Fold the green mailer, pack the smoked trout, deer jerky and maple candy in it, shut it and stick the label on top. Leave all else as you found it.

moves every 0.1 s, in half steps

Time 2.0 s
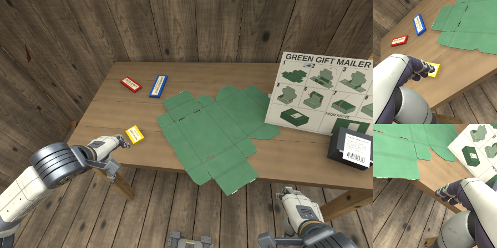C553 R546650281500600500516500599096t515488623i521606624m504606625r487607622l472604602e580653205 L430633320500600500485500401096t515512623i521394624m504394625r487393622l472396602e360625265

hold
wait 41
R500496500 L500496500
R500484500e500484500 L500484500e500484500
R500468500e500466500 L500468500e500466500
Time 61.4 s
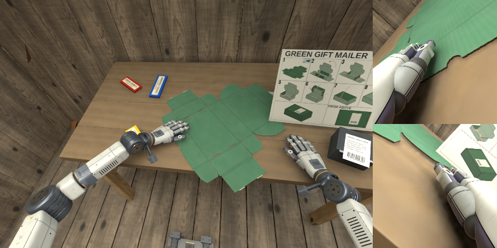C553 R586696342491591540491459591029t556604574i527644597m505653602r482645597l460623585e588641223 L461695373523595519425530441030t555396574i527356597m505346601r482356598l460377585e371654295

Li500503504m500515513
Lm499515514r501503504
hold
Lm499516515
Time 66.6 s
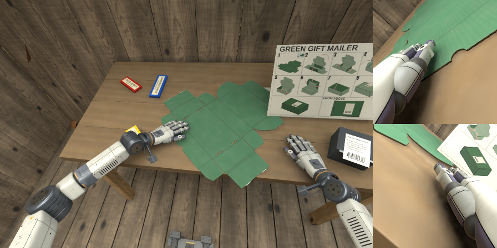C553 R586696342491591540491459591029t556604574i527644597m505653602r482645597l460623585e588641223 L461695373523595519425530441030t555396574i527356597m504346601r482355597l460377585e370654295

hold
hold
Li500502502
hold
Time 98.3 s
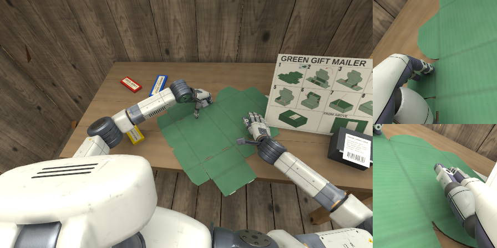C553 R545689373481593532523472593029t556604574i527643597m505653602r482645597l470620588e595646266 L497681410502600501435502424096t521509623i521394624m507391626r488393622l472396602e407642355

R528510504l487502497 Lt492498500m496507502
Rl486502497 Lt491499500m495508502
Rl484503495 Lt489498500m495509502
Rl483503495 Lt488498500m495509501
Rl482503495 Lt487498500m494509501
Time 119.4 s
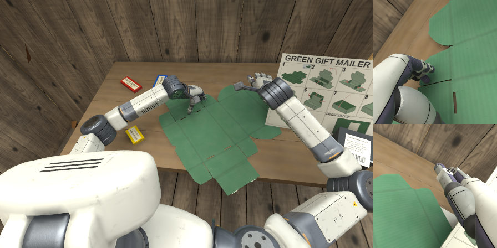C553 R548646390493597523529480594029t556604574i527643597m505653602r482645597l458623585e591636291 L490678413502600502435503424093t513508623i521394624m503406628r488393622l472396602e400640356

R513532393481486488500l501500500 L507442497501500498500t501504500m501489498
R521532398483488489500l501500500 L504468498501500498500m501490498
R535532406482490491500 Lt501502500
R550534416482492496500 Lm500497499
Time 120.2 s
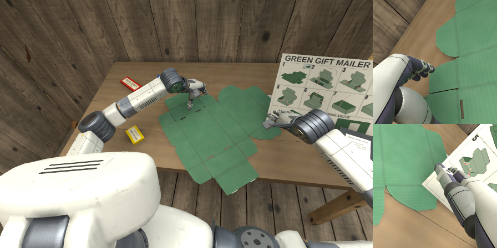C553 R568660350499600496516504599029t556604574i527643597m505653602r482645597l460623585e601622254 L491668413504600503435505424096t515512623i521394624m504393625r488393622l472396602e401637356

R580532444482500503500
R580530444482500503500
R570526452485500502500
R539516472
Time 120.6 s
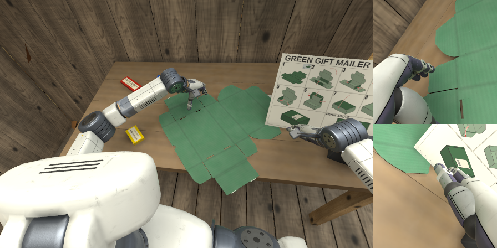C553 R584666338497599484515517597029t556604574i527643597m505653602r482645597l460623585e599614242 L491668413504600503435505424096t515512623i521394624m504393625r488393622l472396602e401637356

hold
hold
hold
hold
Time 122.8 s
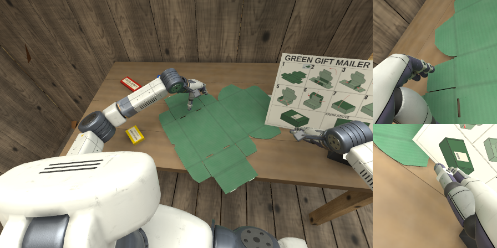C553 R585666337497598483515517597029t556604574i527643597m505653602r482645597l460623585e599613241 L492668413504600503435505424096t515512623i521394624m504393625r488393622l472396602e401637356

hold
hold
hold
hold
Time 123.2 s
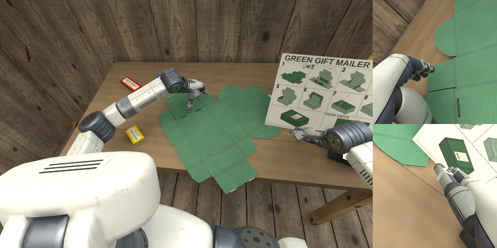C553 R585667337497598483515517597029t556604574i527643597m505653602r482645597l460623585e599613241 L492668413504600503435505424096t515512623i521394624m504393625r488393622l472396602e401637356

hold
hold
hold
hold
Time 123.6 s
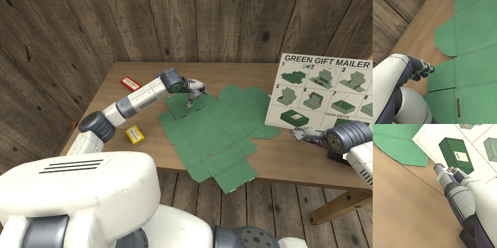C553 R585667337497598483515517597029t556604574i527643597m505653602r482645597l460623585e599613241 L492668413504600503435505424096t515512623i521394624m504393625r488393622l472396602e401637356

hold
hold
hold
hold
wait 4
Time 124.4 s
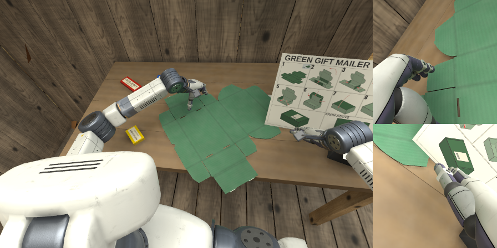C553 R585667337497598483515517597029t556604574i527643597m505653602r482645597l460623585e599613241 L492668413504600503435505424096t515512623i521394624m504393625r488393622l472396602e401637356

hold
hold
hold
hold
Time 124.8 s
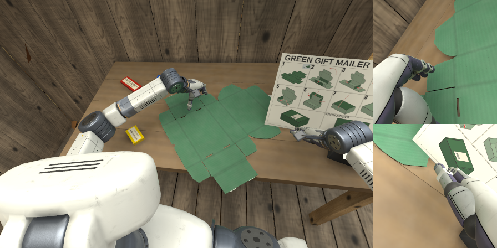C553 R585667337497598483515517597029t556604574i527643597m505653602r482645597l460623585e599613241 L492668413504600503435505424096t515512623i521394624m504393625r488393622l472396602e401637356

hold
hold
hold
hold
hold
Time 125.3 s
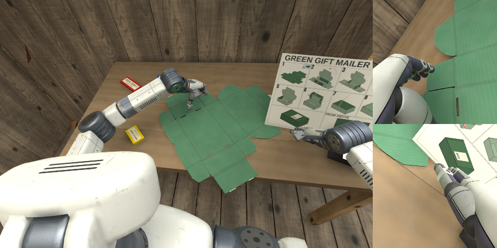C553 R585667337497598483515517597029t556604574i527643597m505653602r482645597l460623585e599613241 L492668413504600503435505424096t515512623i521394624m504393625r488393622l472396602e401637356

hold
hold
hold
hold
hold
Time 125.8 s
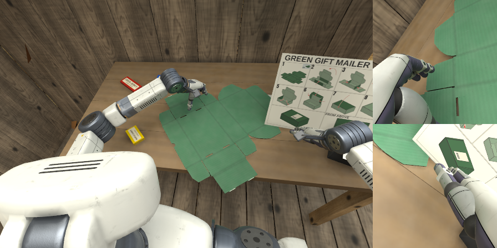C553 R585667337497598483515517597029t556604574i527643597m505653602r482645597l460623585e599613241 L492668413504600503435505424096t515512623i521394624m504393625r488393622l472396602e401637356

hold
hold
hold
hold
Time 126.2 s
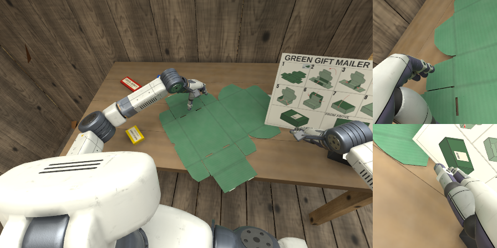C553 R585667337497598483515517597029t556604574i527643597m505653602r482645597l460623585e599613241 L492668413504600503435505424096t515512623i521394624m504393625r488393622l472396602e401637356

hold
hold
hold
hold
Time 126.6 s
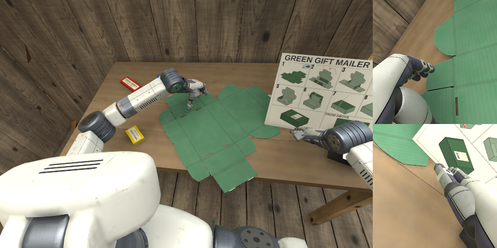C553 R585667337497598483515517597029t556604574i527643597m505653602r482645597l460623585e599613241 L492668413504600503435505424096t515512623i521394624m504393625r488393622l472396602e401637356

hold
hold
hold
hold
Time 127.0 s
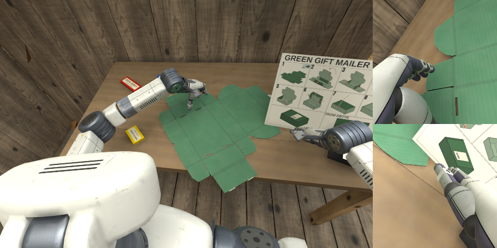C553 R585667337497598483515517597029t556604574i527643597m505653602r482645597l460623585e599613241 L492668413504600503435505424096t515512623i521394624m504393625r488393622l472396602e401637356

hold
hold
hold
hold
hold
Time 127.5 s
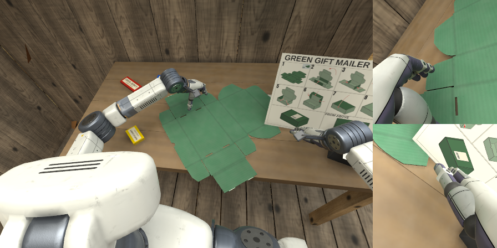C553 R585667337497598483515517597029t556604574i527643597m505653602r482645597l460623585e599613241 L492668413504600503435505424096t515512623i521394624m504393625r488393622l472396602e401637356

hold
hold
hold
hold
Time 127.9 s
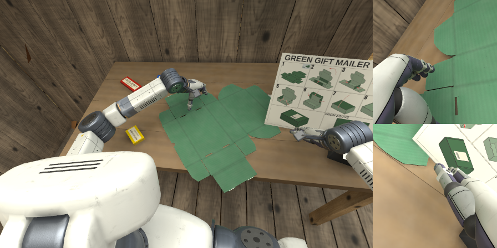C553 R585667337497598483515517597029t556604574i527643597m505653602r482645597l460623585e599613241 L492668413504600503435505424096t515512623i521394624m504393625r488393622l472396602e401637356

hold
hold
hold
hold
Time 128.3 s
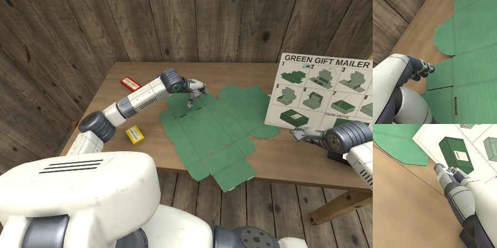C553 R585667337497598483515517597029t556604574i527643597m505653602r482645597l460623585e599613241 L492668413504600503435505424096t515512623i521394624m504393625r488393622l472396602e401637356

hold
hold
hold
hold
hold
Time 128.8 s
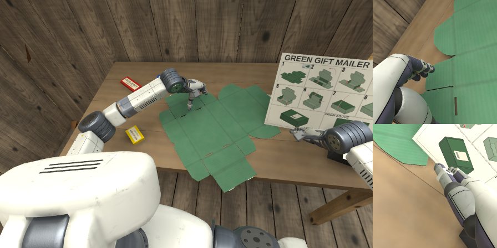C553 R585667337497598483515517597029t556604574i527643597m505653602r482645597l460623585e599613241 L492668413504600503435505424096t515512623i521394624m504393625r488393622l472396602e401637356

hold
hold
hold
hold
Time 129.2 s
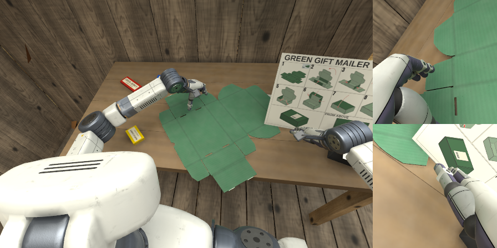C553 R585667337497598483515517597029t556604574i527643597m505653602r482645597l460623585e599613241 L492668413504600503435505424096t515512623i521394624m504393625r488393622l472396602e401637356

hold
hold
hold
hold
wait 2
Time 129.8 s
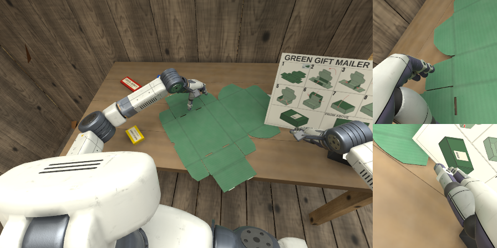C553 R585667337497598483515517597029t556604574i527643597m505653602r482645597l460623585e599613241 L492668413504600503435505424096t515512623i521394624m504393625r488393622l472396602e401637356

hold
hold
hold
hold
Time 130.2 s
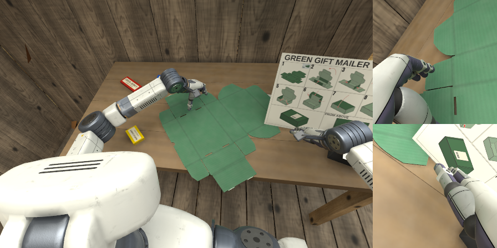C553 R585667337497598483515517597029t556604574i527643597m505653602r482645597l460623585e599613241 L492668413504600503435505424096t515512623i521394624m504393625r488393622l472396602e401637356

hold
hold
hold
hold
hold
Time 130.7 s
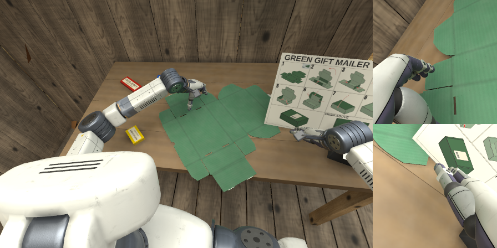C553 R585667337497598483515517597029t556604574i527643597m505653602r482645597l460623585e599613241 L492668413504600503435505424096t515512623i521394624m504393625r488393622l472396602e401637356

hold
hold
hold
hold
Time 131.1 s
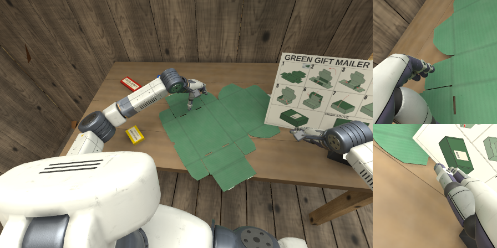C553 R585667337497598483515517597029t556604574i527643597m505653602r482645597l460623585e599613241 L492668413504600503435505424096t515512623i521394624m504393625r488393622l472396602e401637356

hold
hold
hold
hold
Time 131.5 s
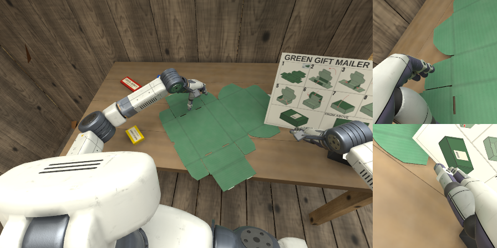C553 R585667337497598483515517597029t556604574i527643597m505653602r482645597l460623585e599613241 L492668413504600503435505424096t515512623i521394624m504393625r488393622l472396602e401637356

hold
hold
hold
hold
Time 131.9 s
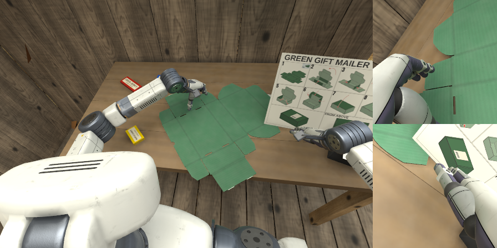C553 R585667337497598483515517597029t556604574i527643597m505653602r482645597l460623585e599613241 L492668413504600503435505424096t515512623i521394624m504393625r488393622l472396602e401637356

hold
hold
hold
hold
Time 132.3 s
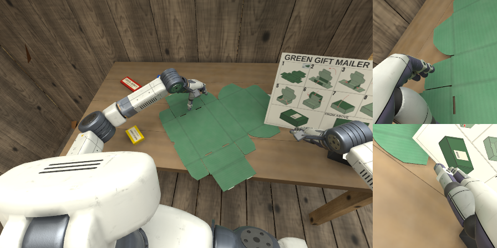C553 R585667337497598483515517597029t556604574i527643597m505653602r482645597l460623585e599613241 L492668413504600503435505424096t515512623i521394624m504393625r488393622l472396602e401637356

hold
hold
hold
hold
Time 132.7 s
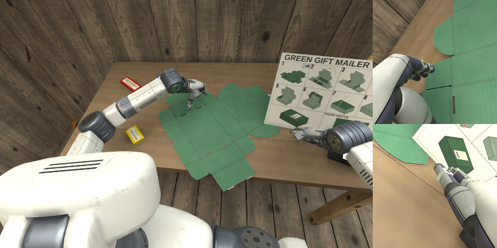C553 R585667337497598483515517597029t556604574i527643597m505653602r482645597l460623585e599613241 L492668413504600503435505424096t515512623i521394624m504393625r488393622l472396602e401637356

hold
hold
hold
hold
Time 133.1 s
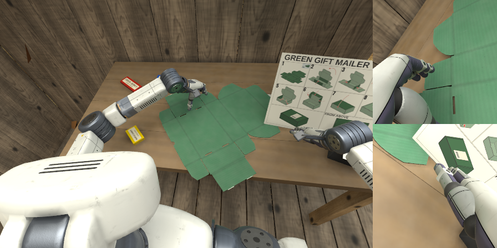C553 R585667337497598483515517597029t556604574i527643597m505653602r482645597l460623585e599613241 L492668413504600503435505424096t515512623i521394624m504393625r488393622l472396602e401637356

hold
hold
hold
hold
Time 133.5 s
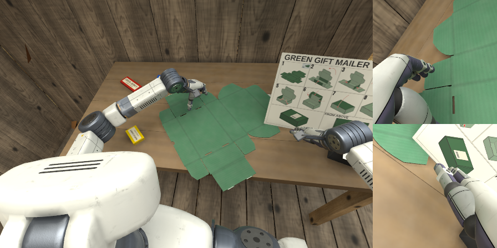C553 R585667337497598483515517597029t556604574i527643597m505653602r482645597l460623585e599613241 L492668413504600503435505424096t515512623i521394624m504393625r488393622l472396602e401637356

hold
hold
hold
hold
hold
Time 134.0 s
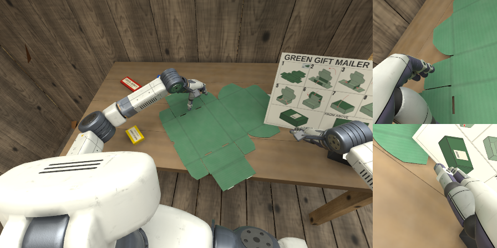C553 R585667337497598483515517597029t556604574i527643597m505653602r482645597l460623585e599613241 L492668413504600503435505424096t515512623i521394624m504393625r488393622l472396602e401637356

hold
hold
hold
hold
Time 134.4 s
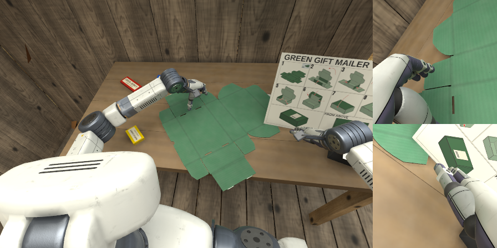C553 R585667337497598483515517597029t556604574i527643597m505653602r482645597l460623585e599613241 L492668413504600503435505424096t515512623i521394624m504393625r488393622l472396602e401637356

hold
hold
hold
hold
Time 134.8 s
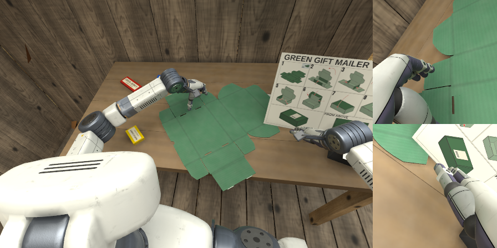C553 R585667337497598483515517597029t556604574i527643597m505653602r482645597l460623585e599613241 L492668413504600503435505424096t515512623i521394624m504393625r488393622l472396602e401637356

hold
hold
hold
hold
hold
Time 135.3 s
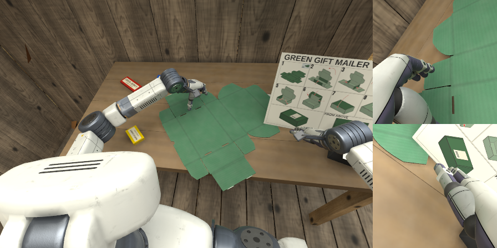C553 R585667337497598483515517597029t556604574i527643597m505653602r482645597l460623585e599613241 L492668413504600503435505424096t515512623i521394624m504393625r488393622l472396602e401637356

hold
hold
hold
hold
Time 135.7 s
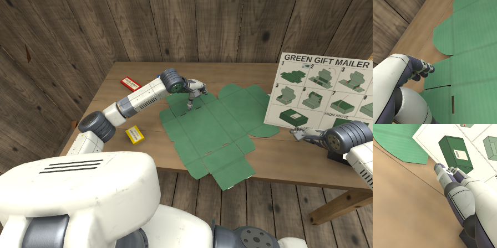C553 R585667337497598483515517597029t556604574i527643597m505653602r482645597l460623585e599613241 L492668413504600503435505424096t515512623i521394624m504393625r488393622l472396602e401637356

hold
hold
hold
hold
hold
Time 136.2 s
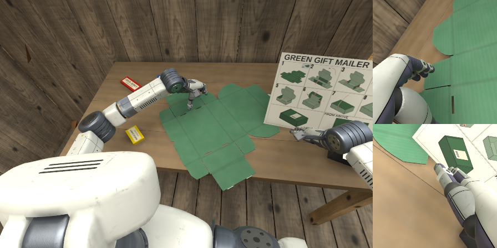C553 R585667337497598483515517597029t556604574i527643597m505653602r482645597l460623585e599613241 L492668413504600503435505424096t515512623i521394624m504393625r488393622l472396602e401637356

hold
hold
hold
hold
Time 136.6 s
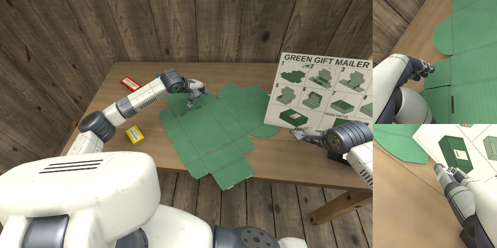C553 R585667337497598483515517597029t556604574i527643597m505653602r482645597l460623585e599613241 L492668413504600503435505424096t515512623i521394624m504393625r488393622l472396602e401637356

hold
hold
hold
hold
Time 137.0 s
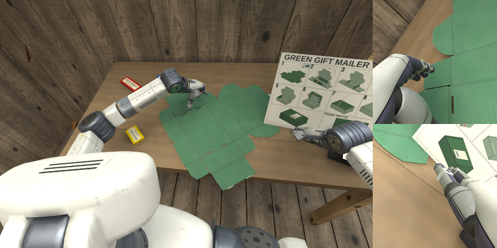C553 R585667337497598483515517597029t556604574i527643597m505653602r482645597l460623585e599613241 L492668413504600503435505424096t515512623i521394624m504393625r488393622l472396602e401637356

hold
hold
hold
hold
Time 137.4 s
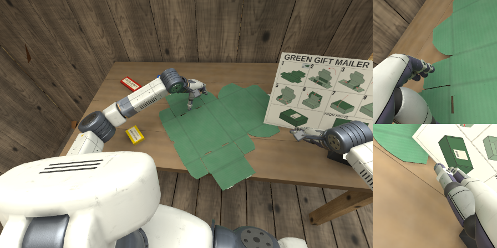C553 R585667337497598483515517597029t556604574i527643597m505653602r482645597l460623585e599613241 L492668413504600503435505424096t515512623i521394624m504393625r488393622l472396602e401637356

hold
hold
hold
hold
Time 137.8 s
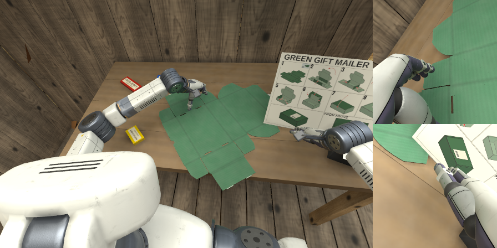C553 R585667337497598483515517597029t556604574i527643597m505653602r482645597l460623585e599613241 L492668413504600503435505424096t515512623i521394624m504393625r488393622l472396602e401637356

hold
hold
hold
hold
